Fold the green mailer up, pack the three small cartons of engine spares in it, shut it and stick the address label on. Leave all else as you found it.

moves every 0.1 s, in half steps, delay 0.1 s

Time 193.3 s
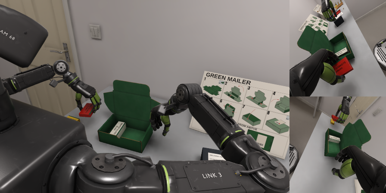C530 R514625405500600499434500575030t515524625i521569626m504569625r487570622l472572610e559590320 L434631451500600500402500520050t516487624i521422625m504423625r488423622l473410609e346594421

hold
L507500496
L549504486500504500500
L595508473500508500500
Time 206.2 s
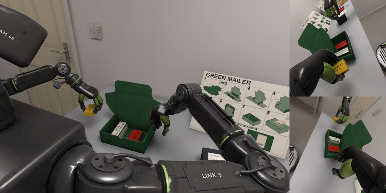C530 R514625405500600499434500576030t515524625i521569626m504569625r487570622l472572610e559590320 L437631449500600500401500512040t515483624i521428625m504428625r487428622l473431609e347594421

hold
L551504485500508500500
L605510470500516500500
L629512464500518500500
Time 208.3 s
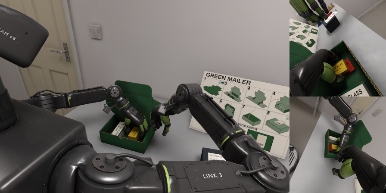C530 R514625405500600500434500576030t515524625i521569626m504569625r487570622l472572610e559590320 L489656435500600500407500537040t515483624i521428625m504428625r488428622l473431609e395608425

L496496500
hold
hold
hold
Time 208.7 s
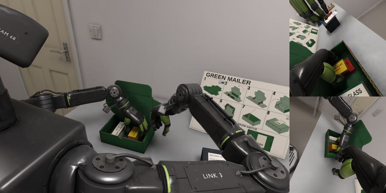C530 R514625405500600500434500576030t515524625i521569626m504569625r487570622l472572610e559590320 L488656435500600500407500537040t515482624i521428625m504428625r488428621l473431609e395608425

L499500498
L499504498
L496508498
L497508499
L497498499r500502500
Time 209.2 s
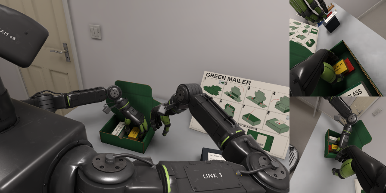C530 R514625405500600500434500576030t515524625i521569626m504569625r487570622l472572610e559590320 L488656435500600500407500537040t515482624i521428625m504428625r488428621l473431609e395609425

hold
hold
hold
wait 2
Lt499490498i500505499m500503499r500502500
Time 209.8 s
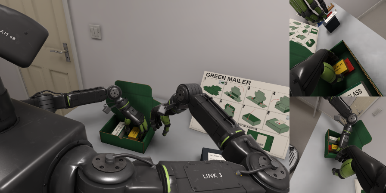C530 R514625405500600500434500576030t515524625i521569626m504569625r487570622l472572610e559590320 L488656435500600500407500537041t515484624i521427625m504427625r488428622l473431609e395609425

Lt500498500i500501500m500501500r500501500
Lt500502500i500498500m500498500r500498500l500498500
Lt500503500i500496500m500496500r500496500l500496500
Lt500505500i500493500m500493500r500493500l500491500
Lm500494500r500493500l500490500
Lt500501500l500492500
Ll500495500
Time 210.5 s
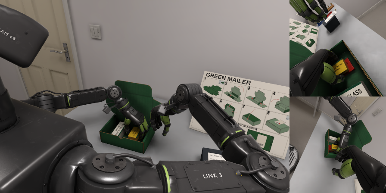C530 R514625405500600500434500576030t515524625i521569626m504569625r487570622l472572610e559590320 L488657435499600500407499537053t515488624i521420625m504420625r488421622l473421609e395609425

L499486498
L497458499t500499500
L496432500l500499500
L491424500499498498500
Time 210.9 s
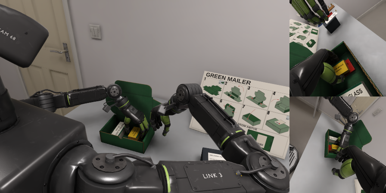C530 R514625405500600500434500576030t515524625i521569626m504569625r487570622l472572610e559590320 L488651435500600500407500537052t515487624i521420625m504420625r488419622l473418609e394605427

L478428501t500508500i500492500m500492500r500492500l500492500
L444446507t500520500i500480500m500480500r500482499l500485497
L412462515t500524499i500476499m500476500r500479500l500483494
L395478518t500518498m500482500l500486493e411488502
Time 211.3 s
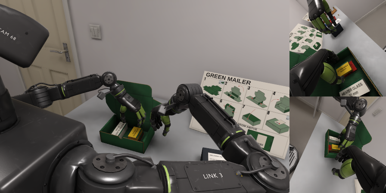C530 R515625405500600500434500576030t515524625i521569626m504569625r487570622l472572610e559590320 L480638436500600500407500536078t515499625i521406626m504407626r488407622l472407608e384601429

L391482518r500492500
L389484519r500495500l499494497
L405486515
L447492507
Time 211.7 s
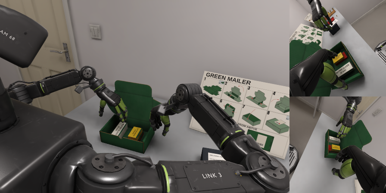C530 R514625405500600500434500576030t515524625i521569626m504569625r487570622l472572610e559590320 L459634440501600500407501536096t515512623i521395624m504394626r487396622l473398604e368599428

hold
hold
L502498499
hold
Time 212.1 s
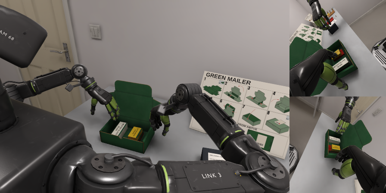C530 R514625405500600499434500576030t515524625i521569626m504569625r487570622l472572610e559590320 L453634442500600500407500536096t515512623i521395624m504394626r487393622l472396602e363599426

hold
hold
hold
hold
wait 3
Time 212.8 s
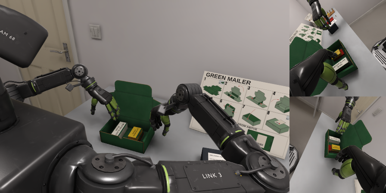C530 R514625405500600500434500576030t515524625i521569626m504569625r487570622l472572610e559590320 L453634442500600500407500536096t515512623i521395624m504394626r487393622l472396602e363599426

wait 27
R472460527505526502500t500501500m500499501r500499500l500499500 L499502498t500484502i500511501m500510500r500510500l500508504
R447422556511550503500 L499504498t500483502i500512501m500512500r500512500l500509505
R434404565514558504500 L497506499t500485501i500513500m500511500r500511500
R432406566514560504500 L497506499t500490500i500510500m500511500r500511500l501507503
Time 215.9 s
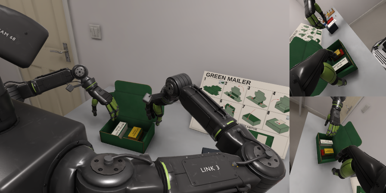C530 R507614413499600505454495589029t515525625i521569626m504568626r487569622l472572610e558588325 L453634441500600500407500536078t515498625i521406626m504404626r488403622l472403606e363599426

R433408568514560504500 L499506498t500491500i500511500m500511500r500511500l501509503
R437412575514558504500 L499506498t500488500i500512500m500512500r500511500l500510502
R446432591508550502500 L499504498t500490500i500511500m500512500r500511500l500514501
R456454608501542502500 L499504498t500491500i500511500m500512500r500512500l500512500
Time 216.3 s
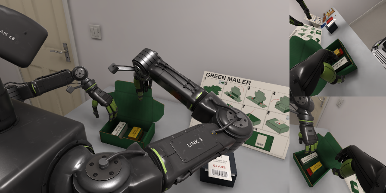C530 R493595430500599514496486599029t515525625i521569626m504568626r487569622l472571610e550579346 L453636442500600500407500536053t515486625i521420625m504417626r488416622l473414609e363600426

R465472621498534501500 L501506497t500493500i500505500m500506500r500510500l500510500
R474486616496526500500e407466578 L501506497t500498500i500504500m500506500l500504500
R487494570497514499500 L500504496m500501500l500502500
R497496520 L500502496t501495498i500505499m500504499l500501500
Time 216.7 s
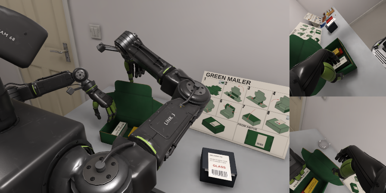C530 R486590454502599511519489598029t515525625i521569626m504568626r487569622l472571610e530570367 L453638442500600500407500536037t515479625i521427626m504427626r488427622l473425609e363601426

L502502495t500499500i500501500m500501500
R504500495 L504504495t500499500
L502510496
L499518498
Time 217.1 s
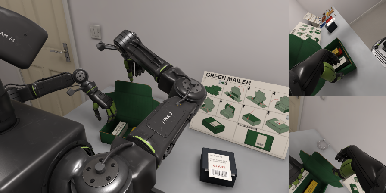C530 R487590455503599512519488597029t515525625i521569626m504568626r487569622l472571610e528569369 L453639441500600500407500536034t515478625i521429625m504428626r488428622l473426609e363601426

L499528498e500506496
L499534498e502508495
L501528497e502510496
L502520496e503510498
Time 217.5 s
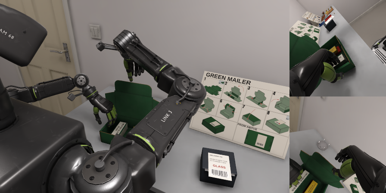C530 R486590456503599512519488597029t515525625i521569626m504568626r487569622l472571610e528569369 L453646442500600499407500536034t515478625i521429626m504428626r488428622l473426609e362603425

L501514497
L501512497
L501512497
L501512497t500495500i500506500m500506500r500506500l500505500
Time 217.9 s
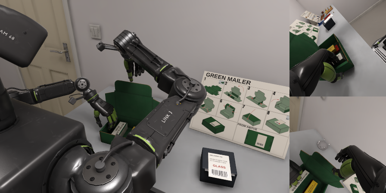C530 R486590456503599512519488597029t515525625i521569626m504568626r487569622l472571610e528569369 L453650442500600500407500536034t515478625i521429626m504428626r488428622l473426609e362605424

L501508497
Lt500495500i500506500m500506500r500506500
Lt500495500i500506500m500506500r500506500l500505500
Lt500495500i500506500m500506500r500506500l500505500
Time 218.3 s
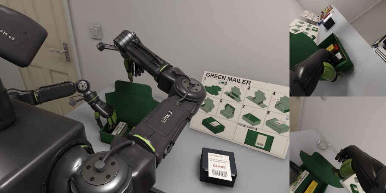C530 R486590456503599512519488597029t515525625i521569626m504568626r487569622l472571610e528569369 L453651442500600500407500536022t515472625i521436626m504435626r488435622l472431609e363606424

Lt500495500i500506500m500506500r500506500l500505500
Lt500495500i500506500m500506500r500506499l500506500
Lt500495500i500506500m500506500r500506499l500506500
Lt500495500i500506500m500506500r500506500l500506500
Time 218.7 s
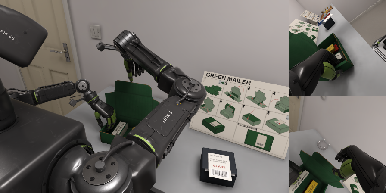C530 R486590456503599512519488597029t515525625i521569626m504568626r487569622l472571610e528569369 L453651441500600500407500536010t515467625i521442626m504442626r488441622l472438609e363606424

Lt500497500i500501499m500504499r500505500l500506500
Lt501490497i500506498m501503498r500501500l500507500
Lt502480492i500510496m501505497r500503499
Lt503473488i499514494m501506496r501504498
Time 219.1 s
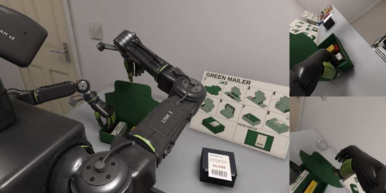C530 R486590455503599512519488597029t515525625i521569626m504568626r487569622l472571610e528569369 L453651441500600500407500536006t515466625i521445626m504444626r487444622l472445610e363606424

Ll501503499
Lt502474489i499515494m500508497
L501496497l501502499
hold
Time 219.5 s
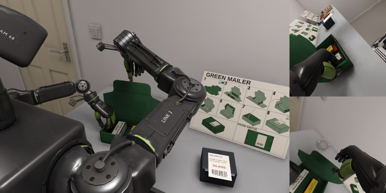C530 R486590456503599512519488597029t515525625i521569626m504568626r487569622l472571610e528569369 L453651441500600500407500536004t516464624i521445626m504445625r488446621l472447609e363606424

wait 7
L502496496
L504496495
hold
hold
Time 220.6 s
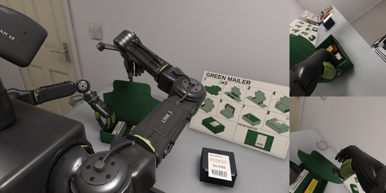C530 R486590456503599512519488597029t515525625i521569626m504568626r487569622l472571610e528569369 L453651441500600499407500536004t516464624i522445626m504446626r488446621l472448609e363606424

hold
R497512506501494502500
R490528515501488502500
R492536514500490500500
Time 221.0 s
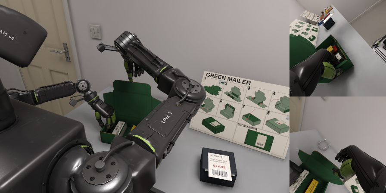C530 R486592457502599512516488598029t515525625i521569626m504568626r487569622l472571610e528570369 L453651441500600500407500536004t516464624i522445626m504446626r488446621l472448609e363606424

R496536509500494500500
R499536503
R502532499
R503518498
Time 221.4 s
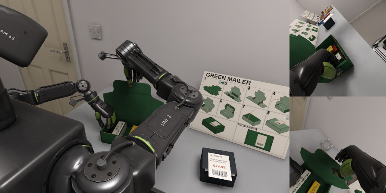C530 R485601459501599512512488599029t515525625i521569626m504568626r487569622l472571610e527575370 L453651441500600499407500536004t516464624i522445626m504446626r488446621l472448609e363606424

Lt500474489l501500500
hold
Rt500506500i500494500m500494500r500495500l500495500
hold
Rt500506500i500493500m500494500r500495500l500495500
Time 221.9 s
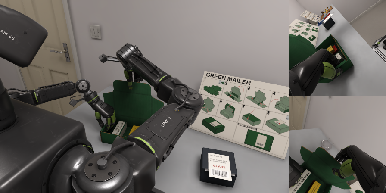C530 R485602459501599512512488599027t515526625i521568626m504567626r487568622l472571610e527576370 L453651441500600500407500536004t516464624i522445626m504446626r488446621l473447609e363606424

Rt500505500i500493500m500494500r500495500l500494499
Rt500505500i500494500m500494500r500495500l500494499
Rt500505500i500493500m500494500r500495500l500494500
Rt500506499i500493499m500493499r500495500l500495500
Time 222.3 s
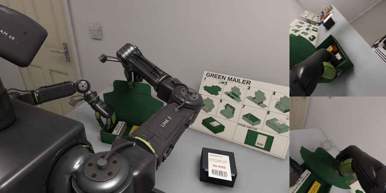C530 R485602459501599512513488599011t515533625i521559626m504559626r487561622l472563609e527576370 L453651441500600500407500536004t516464624i522445626m504446626r488446621l473447609e363606424

Rt500505499i500493499m500494499r500495500l500495500
Rt500505500m500495500r500495500l500495500
Rt500507498i499495498m501499499r500491500l500492500
Rt502522490i499488494m501496497
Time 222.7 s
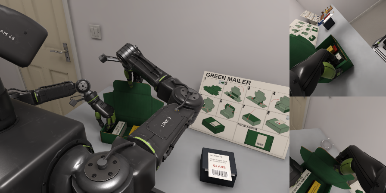C530 R485602459501599512513488598000t515537625i521553626m503551626r487555622l472556609e527576370 L453651441500600500407500536004t516464624i522445626m504446626r488446621l473447609e363606424

Rt505535480i498480490m501492494
Rt505537478i498478488m501490494
R501496497502500499500i497477489r502493497l500499500
R502496499508500498500t504534480i498476488r502492496
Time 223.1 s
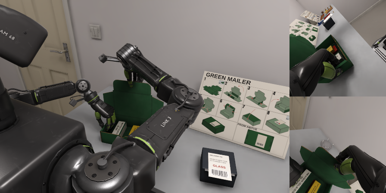C530 R485603459501599512513488599000t516541623i521554625m504552624r487550622l472550609e527576370 L453651441500600500407500536004t516464624i522445626m504446626r488446621l473447609e363606424

R503498501515500498500
R504500502518500499500m499490495r501493497
R503498501518500499500
R501498497521500497500t504535480l501498499
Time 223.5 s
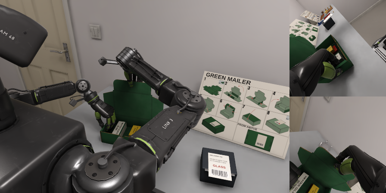C530 R485603461503597522512478597000t516541623i521553626m505551624r487549622l472550609e530579368 L453651441500600500407500536004t516464624i522445626m504446626r488446621l473447609e363606424

R501500493526502497500
R499500489527502499500
R499502487527500499500
R499506487530500497500e517528481
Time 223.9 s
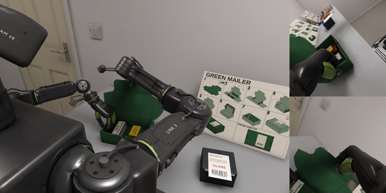C530 R485603460505592539511460591000t516541623i521553625m504551624r487549622l472550609e534585364 L453651441500600500407500536004t516464624i522445626m504446626r488446621l473447609e363606424

R498508485535502496500
R498510485537502497500 L501498497
R498514485537502497500
R499516487537502497500
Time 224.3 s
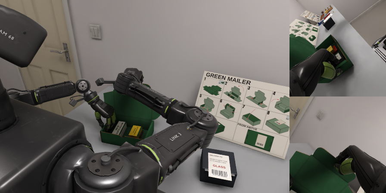C530 R484603458508579561509438578000t516541623i521553626m504551624r487549622l472551609e537593359 L453651441500600500407500536004t516464624i522445626m504446626r488446621l473447609e363606424

R502516487538502499500
R502518487538502499500e497562474
R500520488538502499500t504534481m501491496r502492496l502496499e492560474
R501522490538502499500e486560476
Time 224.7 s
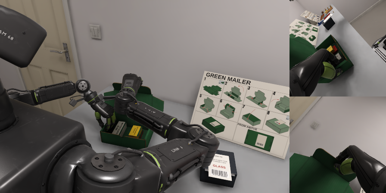C530 R484605456510559580506419558000t515541623i521553626m504551625r487549623l472552610e537605353 L453651441500600500407501536004t516464624i522445626m504446626r488446621l473447609e363606424

R502522492537502500500 Lt500475489i498516493l500501500
R502524492537502500500
R502526492538502499500i498477488m501491495r502490495l503494498
R502526492538502499500
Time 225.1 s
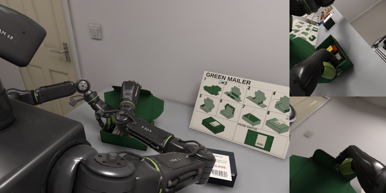C530 R483607455512534593503406534000t515541623i521553625m504552625r487550623l472552610e533616349 L453651441500600500407501536004t516464624i520445626m504446626r488446621l473448609e363606424

R502526495537500500500
R503524498531500501500
R504526500524500502500
R505526504518500504500i497479489l502495498
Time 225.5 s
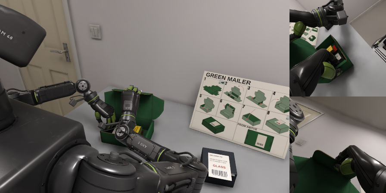C530 R483610454513512598499401512000t515540623i522552625m504551625r487550623l473552610e530621348 L453651441500600500407500536004t516464624i520445626m504446626r488446621l473448609e363606424

R507526508514500504500
R508524509509498504500
R506524510
R506524510t505536480i497481490m501492496r503489494l501497499
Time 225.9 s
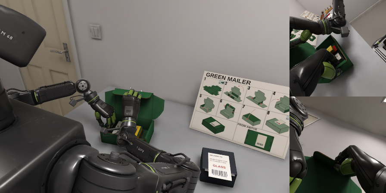C530 R484614455513501599498400501000t515539624i522551625m504551625r487550623l473550610e526624349 L453651441500600500407501536004t516464624i520445626m504446626r488446621l473448609e363605424

R508524509500500504500
R508526509e490500510
R506524510r501490494l500498499 Lt500475490m501506497l501502499
R506520506
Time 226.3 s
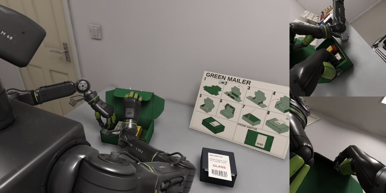C530 R484617458513499599498400499000t515539624i522551625m504552625r489551623l473549609e523624351 L453651441500600500407501536004t516464624i520445626m504446626r488446621l473448609e363606424

hold
R503514498
Rt506536480r501490495
Rt504528487i498485493m500493497r501493496l500499500 Lt499481493i500512496m500505498l501500500
R503508494490498503500t501510497i499495498m500497499r500497499 Lt500493498i500504499m500502499r500501500
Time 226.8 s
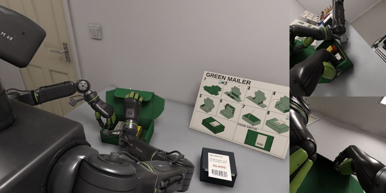C530 R485618459513498599498400498000t515539624i522551625m504553625r488552622l473549609e523624352 L453651441500600500407500536004t516464624i520445626m504446626r488446621l473449609e363606424

R503502489487498505500t500499500i500501500m500501500r501501500l500501500 Lt500501500i500499500m500499500r500499500l500499500
R502496487484498504500t500497500i500503500m500503500r500503500l501501499 Lt500503500i499497500m500497500r500497500l500498500
R502492487484498504500t500496500i500505500m500505500r500505500l500506500 Lt500505500i499495500m500495500r500495500l500497500
R501486486486498503500t500490499i500512499m500511500r500515501l499517500 Lt499516499i500486498m500484499r500483500l499481500
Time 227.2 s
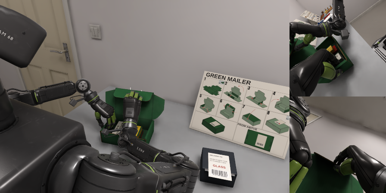C530 R484617456512508599500400508005t515536624i522555626m504556625r488556622l474551609e527623349 L453651441500600500407500536010t516467625i520442626m504443626r488444621l473446609e363606424

R500482484483500503500t500493500i500512499m500512500r500514500l499517500 Lt499513500i501484499l499484501
R499480482480500502500i499511499m500510500r500509499l499516499 Lt499508500i501488500m500488500r500487500
R498478480479500503500r500500499l500505500 Li501495500m500496500l500492500
R496476481479500503500i499500500m500499500l500500501
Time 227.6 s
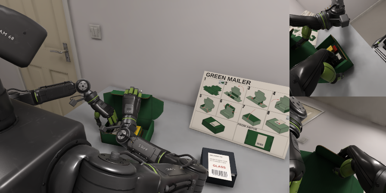C530 R484615453511520597502402520024t515529624i521568625m504568625r488568622l472569609e530622347 L453651441500600500407500536037t515479624i520427625m504428625r488428622l472431610e363606424

R495476482479500503500i500496501m500497500r500497500l500497501
R498480488482500501500m500496500l500498500
R500486491485500502500
R499488494485500502500
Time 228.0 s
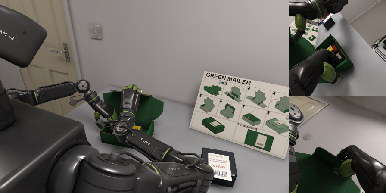C530 R483611450511536593504407536022t515529624i521565625m504565625r488565622l473567609e534619345 L453651441500600500407500536036t515479625i521427625m504428625r488427622l472426610e363606424

R499486494485500502500i500499500
R499486494485500502500
R499486489485500502500t500494500i500506500m500507500r500507500l500507500 L501494497
R497474470487500501500t500493500i500508500m500508500r500508500l500508500e519474501 L499472494
